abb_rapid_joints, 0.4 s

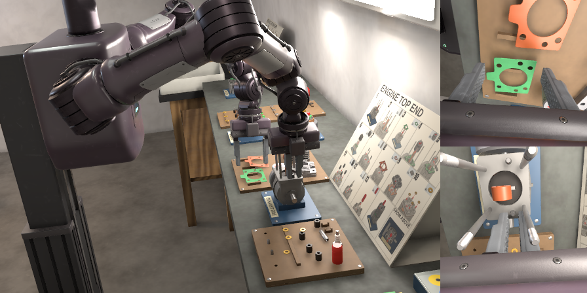R joints 115 20 -125 100 -50 21 -100, 484 -35 105, 0 18 -98, 100 2 1, 12. L joints 107 56 -127 114 -58 10 58, 411 211 40, -7 -22 -97, 100 4 -8, 70. Torso joints 753. Base. Camera 277 -1108 630, 3 93 -38, 99 -8 -11
T_ROB_R: MoveAbsJ [115.5,19.8,-125.1,99.7,-49.5,20.9,-99.7], vmax, fine, tool0;
T_ROB_R: g_MoveTo 11.9;
T_ROB_L: MoveAbsJ [107.4,55.8,-126.8,113.7,-57.5,10.3,58.3], vmax, fine, tool0;
T_ROB_L: g_MoveTo 70.0;
Set_torso [752.5];
Set_base [0.0,0.0,0.0];

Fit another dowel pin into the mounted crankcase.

T_ROB_R: MoveAbsJ [116.3,20.1,-124.6,100.0,-50.1,21.7,-99.6], vmax, fine, tool0;
T_ROB_L: MoveAbsJ [107.3,55.8,-126.9,113.7,-57.4,10.2,58.3], vmax, fine, tool0;
Set_base [-0.1,-0.1,0.0];
